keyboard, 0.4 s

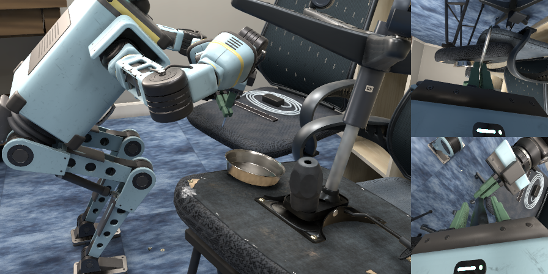R 82 487 1252, -18 86 47, 22 -43 88, 50. L 75 552 1284, 29 50 -82, 94 0 34, 4. Camera 1227, 1 44 90, 100 -1 0

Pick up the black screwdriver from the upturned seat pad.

R> x40 L> x4
